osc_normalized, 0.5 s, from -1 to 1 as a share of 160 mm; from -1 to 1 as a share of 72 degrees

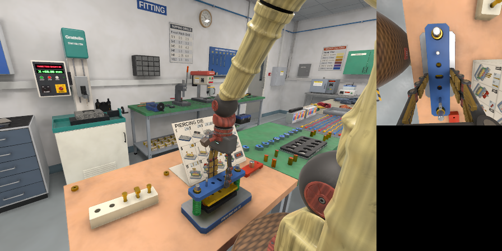R 377 -37 122, 0 0 -100, 99 14 0, 59. Base. Camera -43 337 496, 83 -47 -29, -49 -87 1

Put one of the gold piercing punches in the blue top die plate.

[0.014, 0.005, 0.094, 0.000, 0.000, 0.000, -0.03, 0.000, 0.000, 0.000]
